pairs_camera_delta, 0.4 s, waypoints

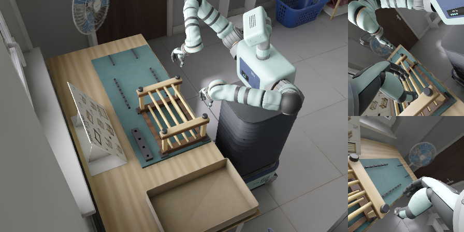R 21 -280 1789, -2 65 76, -65 -59 48, 40, tips 13 13 104, 17 66 106, 3 66 105. L 154 -65 1610, -1 64 77, 43 70 -58, 40, tips 12 -13 104, 18 -65 105, 3 -66 105. Base. Camera 1489, 1 -64 -76

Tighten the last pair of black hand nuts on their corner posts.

R: position x=+1 y=+6 z=+9 rotation rx=+0.1 ry=+0.1 rz=+0.0 grip=-1 thumb thumb_x=+0 thumb_y=+1 thumb_z=+0 index index_x=+1 index_y=-1 index_z=+0 middle middle_x=+0 middle_y=+1 middle_z=+0 | L: position x=+0 y=+8 z=+8 rotation rx=+0.3 ry=-0.1 rz=+0.3 grip=+1 thumb thumb_x=+0 thumb_y=-1 thumb_z=+0 index index_x=+0 index_y=-1 index_z=+0
